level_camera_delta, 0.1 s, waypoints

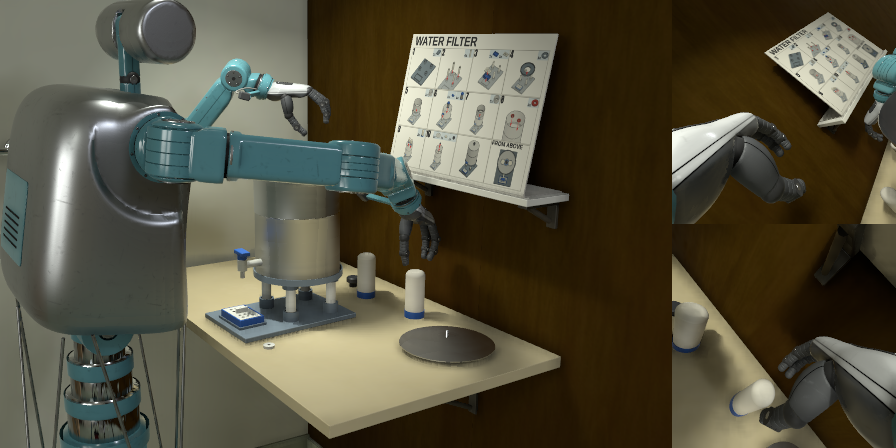R 184 476 1703, -1 100 -1, 71 1 70, 58, tips 15 10 124, 24 83 126, 6 83 126. L -52 206 1925, 50 87 2, -87 50 -4, 46, tips 15 -16 124, 24 -77 125, 6 -78 126. Base. Camera 618, 0 23 97, 100 -1 0

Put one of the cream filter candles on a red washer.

R501500503501500499501t499500500i500501500m500500500 L500501500500500500501t500500500i500501500 B501500500
